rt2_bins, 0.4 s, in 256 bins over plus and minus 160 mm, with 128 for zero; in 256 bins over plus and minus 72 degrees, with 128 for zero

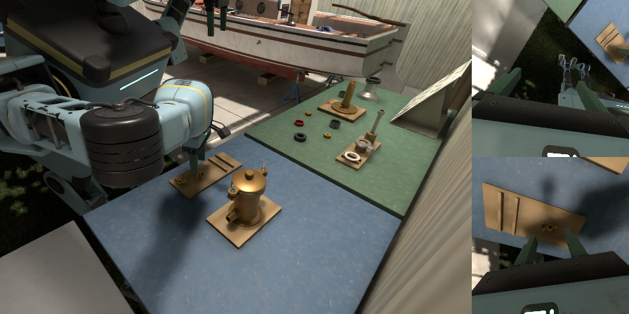R 343 -35 70, -1 0 -100, 9 -100 0, 54. L 253 350 367, 0 0 -100, 0 -100 0, 110. Base. Camera 605 -567 536, -21 77 -60, 95 30 5

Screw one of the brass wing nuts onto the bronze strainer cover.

0 128 128 126 128 128 128 131 128 128 128 128 128 128 0 128 128 128
